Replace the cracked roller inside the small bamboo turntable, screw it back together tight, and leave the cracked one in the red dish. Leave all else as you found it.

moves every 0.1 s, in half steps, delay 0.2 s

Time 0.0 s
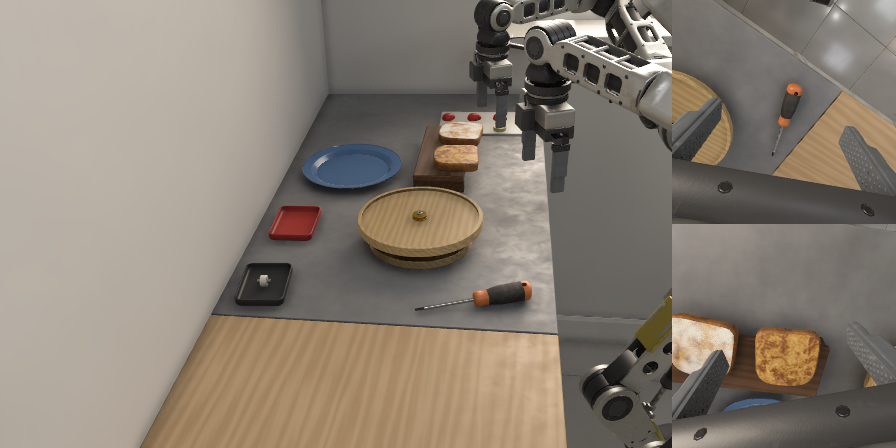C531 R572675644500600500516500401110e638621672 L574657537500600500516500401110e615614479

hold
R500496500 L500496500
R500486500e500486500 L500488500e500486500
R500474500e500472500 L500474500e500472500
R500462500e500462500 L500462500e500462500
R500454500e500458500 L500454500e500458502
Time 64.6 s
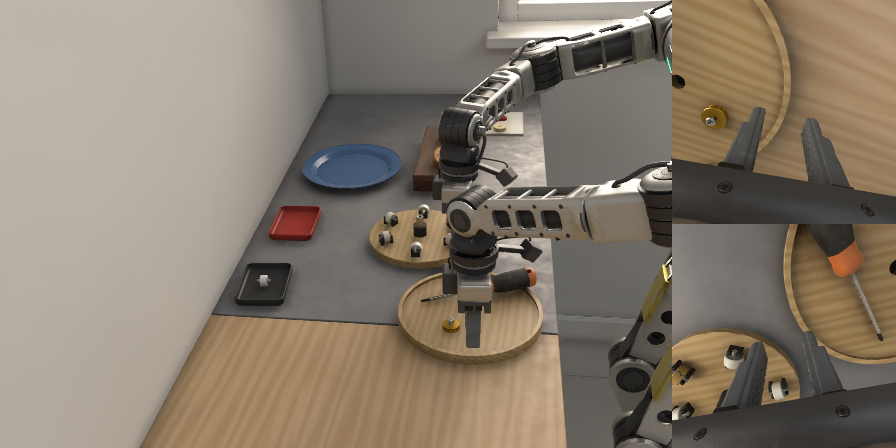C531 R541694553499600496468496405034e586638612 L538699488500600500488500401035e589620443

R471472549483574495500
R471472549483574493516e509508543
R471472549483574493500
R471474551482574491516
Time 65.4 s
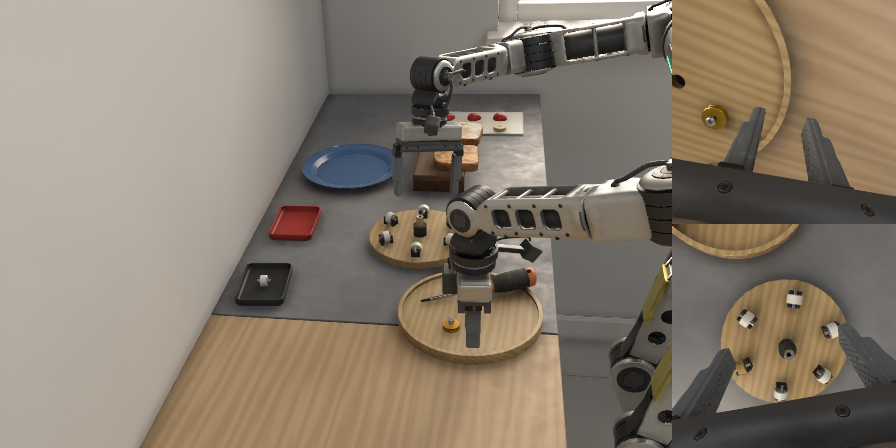C531 R529681574491597476401488491097e589637632 L538699488500600500488500401035e589620443

R484480527488540490500
R495494509495514497500
hold
R500500498
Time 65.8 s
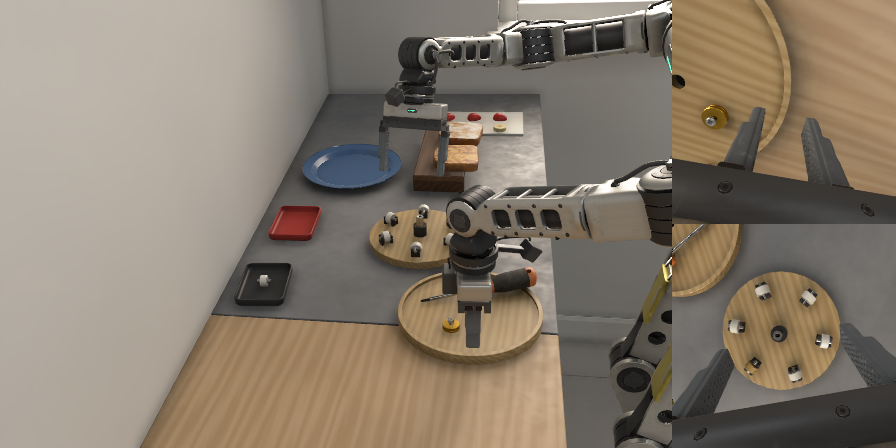C531 R523675583488594468407500536100e591637637 L538699488500600500488500401035e589620443

L500492500
R500500500 L500460500
L500434500
L500450500
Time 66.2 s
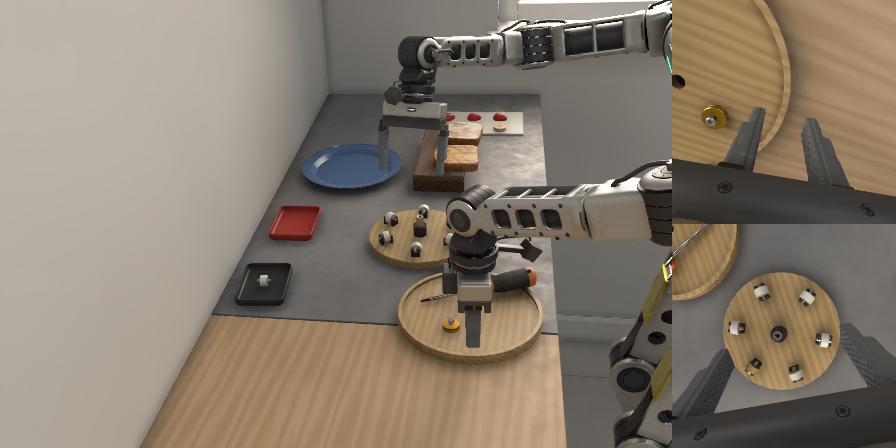C531 R523675583488594468407500537100e591637638 L538698488500600500488500401035e589620443

hold
L500500500
hold
hold
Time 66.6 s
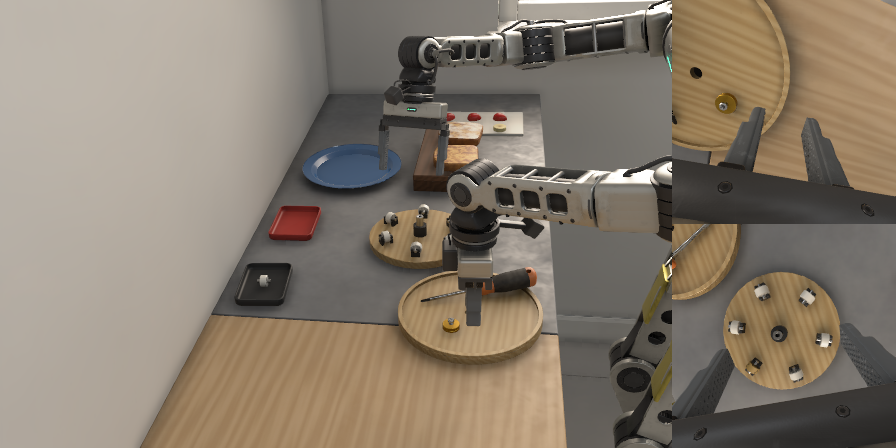C531 R523675583488594468407500537100e591637638 L538689488500600500488500401035e591618442

L500500500 B500500493
B500500482
B500500469
R500500502 L498500502 B500500457
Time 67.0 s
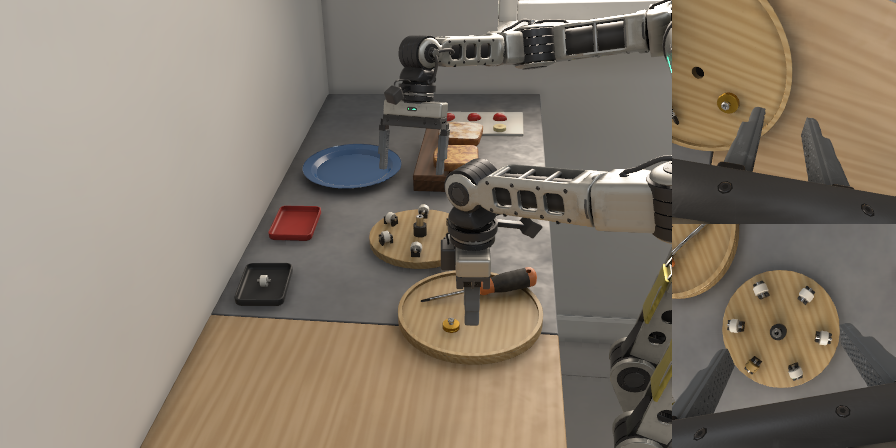C531 R524675585487594468407500538100e591637638 L537689490500600500487500401035e591618442

R501500504 B500500446
L500500502 B500500437
L500498502 B500500431
B500500428
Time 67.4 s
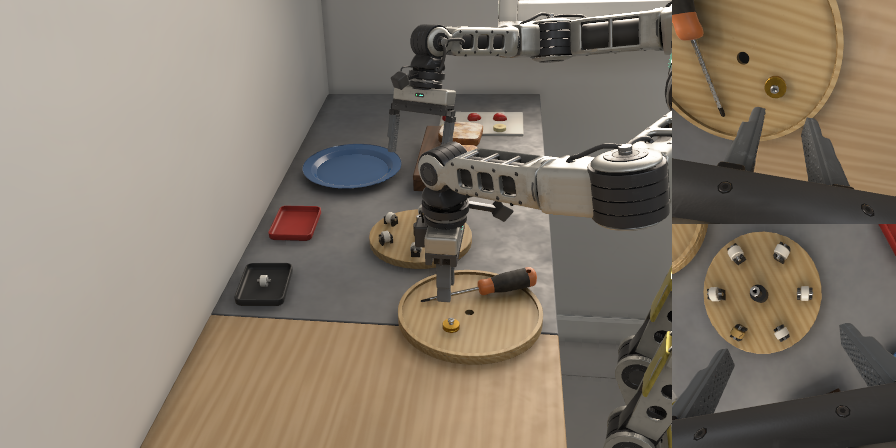C531 R529675604483594470414500551100e602637646 L529689508500600500473500404035e577618452

R500500500500502500500 L500500502 B500500426
B500500426
L500500500 B500500429
B500500435
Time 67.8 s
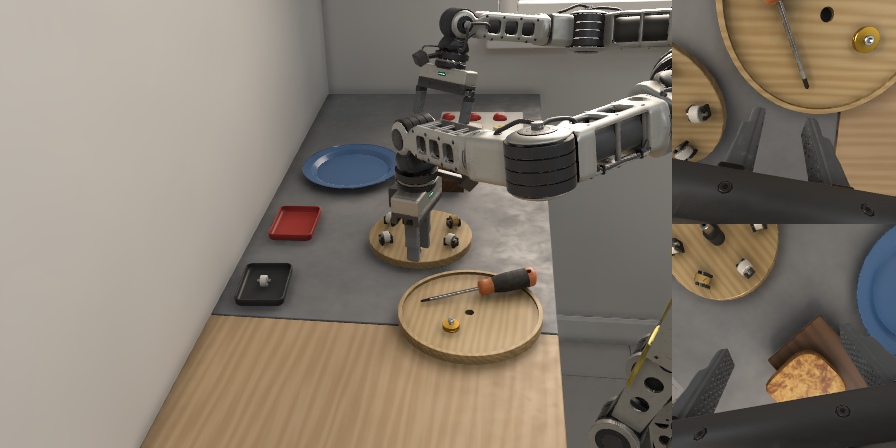C531 R543675631476594475428500569100e623637656 L522689538500600500452500412035e556618472

B500500443
L500500498 B500500452
R500500498 B500500463
L500500498 B500500475
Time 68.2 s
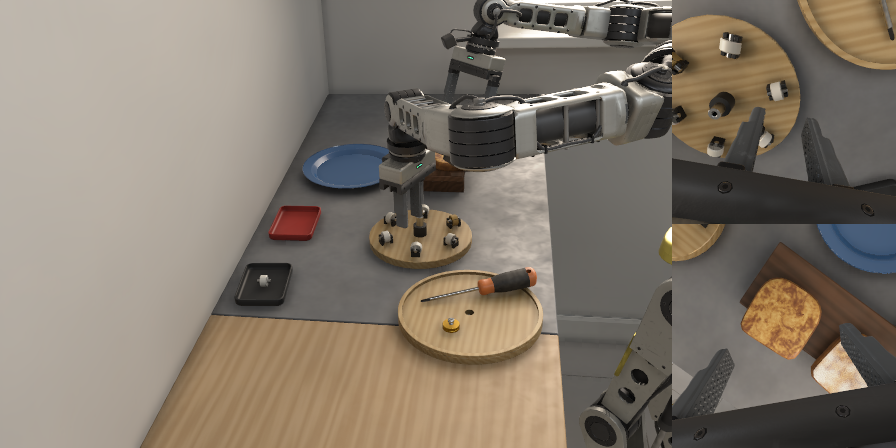C531 R560675651472594480442500582100e644637661 L521689564500600500436500423035e541618494

L500500498 B500500488
R498500498500498500500 L499500496
hold
L500500500
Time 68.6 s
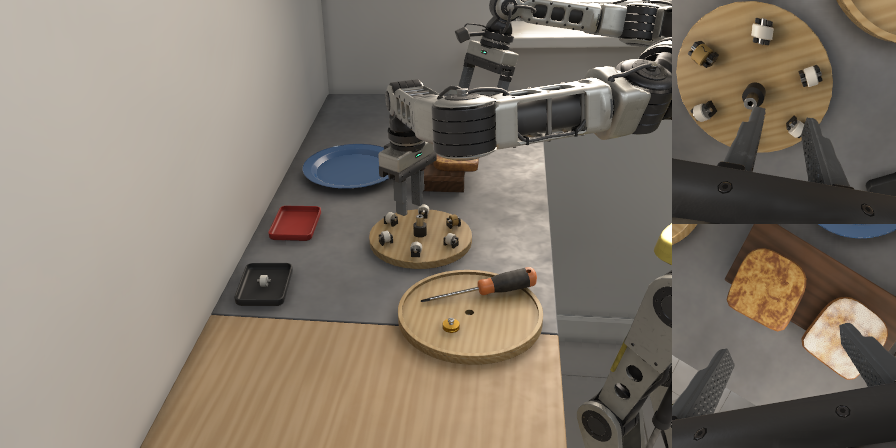C531 R566675657471594482448500585100e653637661 L522689573500600500431500427035e537618504

hold
hold
hold
L518504511502470486503
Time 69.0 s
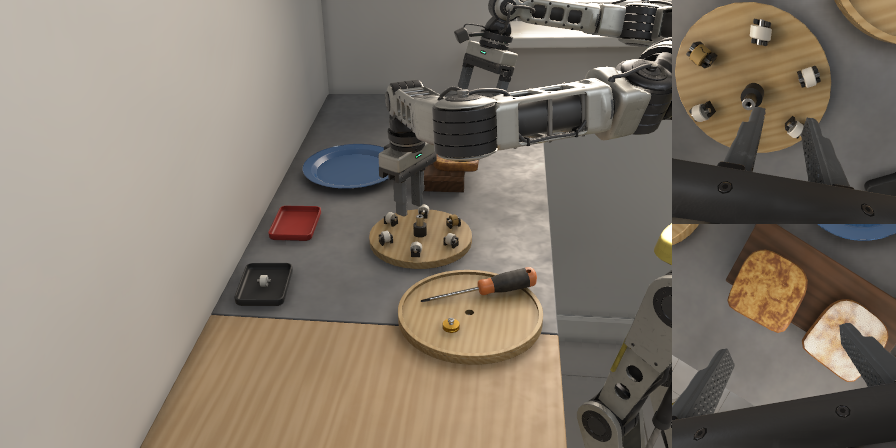C531 R566675657471594481447500585100e653637661 L522689572500600500432500427035e537619503

L534508525506438471509
L541510530502428463500
L541508530498430462505
L541506530494430460500
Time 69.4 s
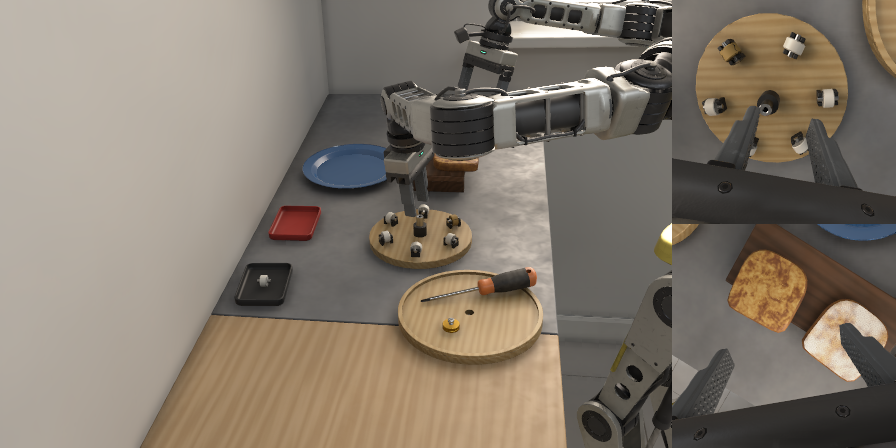C531 R566675657471594482447500585100e653637661 L527690576514599504457510410044e536619505

L541508528490432459500
L539518528486438462500e493504523
L534524525485446466500e492504528
L521516515491468479500
